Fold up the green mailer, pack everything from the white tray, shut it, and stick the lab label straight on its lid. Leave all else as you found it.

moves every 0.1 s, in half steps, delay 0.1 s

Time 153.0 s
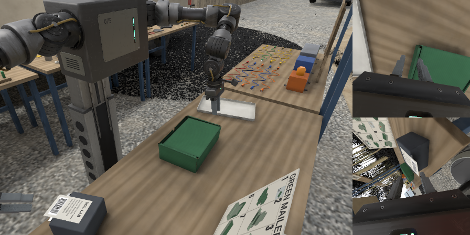C533 R401645355588537529459591509045e357561353 L551641476515599491451500413032e563548533

R504502502
hold
hold
hold
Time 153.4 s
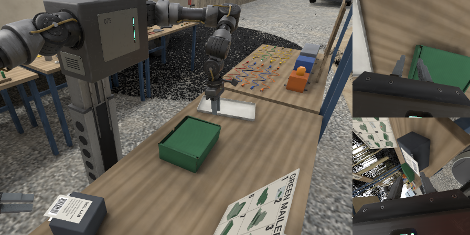C533 R401645355588537529459591510045e357563353 L551641476515599491451500413032e563548533

hold
R502502502
hold
hold
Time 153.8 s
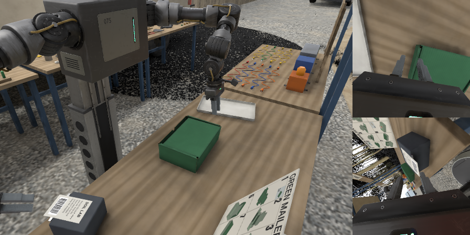C533 R401645356588536529459591510045e357563352 L551641476515599491451500413032e563548533

hold
R508518506
R518534511e512532500
R531540515e512530500
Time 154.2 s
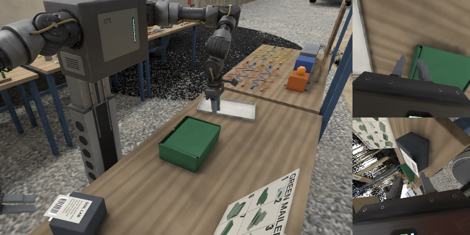C533 R402647356588536529459591510045e358564352 L551641476515599491451500413032e563548533

R537532515e504514500
R541524515e500504500
R537518515e500498500
R522508509
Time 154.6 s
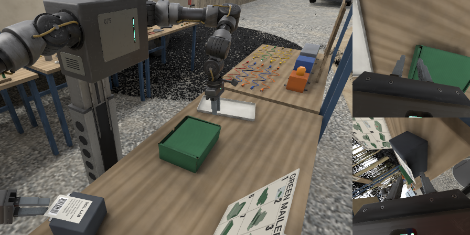C533 R409653359589536529460591510045e360568352 L551641476515599491451500413032e563548533

hold
hold
R500500500500500500460
R500500500500500500460
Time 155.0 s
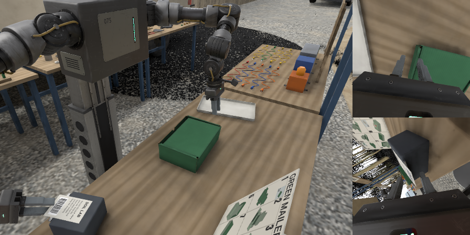C533 R411654360589536529459591510045e360567352 L551641476515599491451500413032e563548533

R500500500500500500460
R500500500500500500472
hold
hold
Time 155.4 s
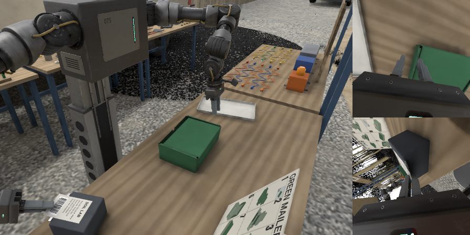C533 R411653360589535529461591509004e360567352 L551641476515599491451500413032e563548533

hold
hold
hold
hold
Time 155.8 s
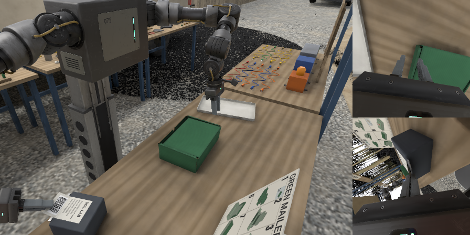C533 R412652360590534529462592509001e360568353 L551641477515599491451500413032e563548533

R498500500
R498486500
R498472500
R496460500
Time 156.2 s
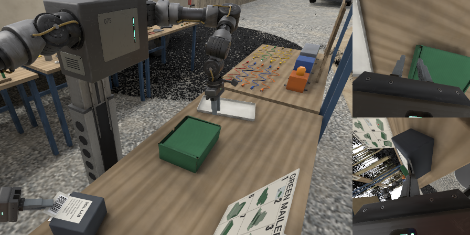C533 R412651359589535529461591509000e359565352 L551641476515599491451500413032e563548533

R496456500
R496456500
R500456498
R500458498
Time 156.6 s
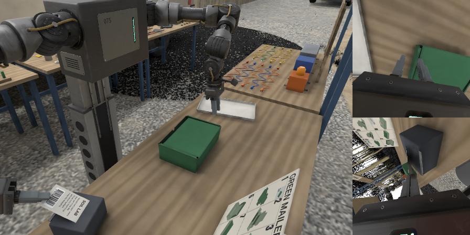C533 R411642360589536529460591510000e353555354 L551641477515599491451500413032e563548533

R500460498
R500462500
R500472500
Re506488498 Le502500500
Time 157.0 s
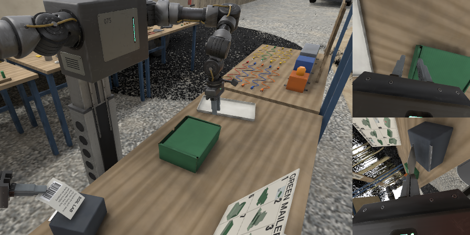C533 R411635359589536529459591510000e348546357 L551641476515599491451500413032e563548533

hold
hold
hold
hold
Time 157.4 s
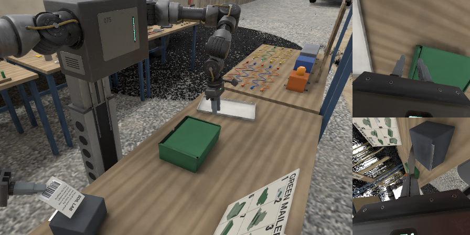C533 R411634359589536529459591510000e349544356 L551641476515599491451500413032e563548533

hold
hold
R498498502
hold
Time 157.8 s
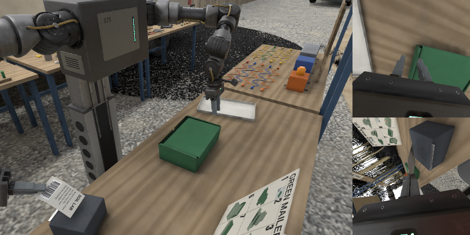C533 R411634359589536529460591510000e349544356 L551641476515599491451500413032e563548533

hold
hold
R521500513500502500500
R543498526500506500500
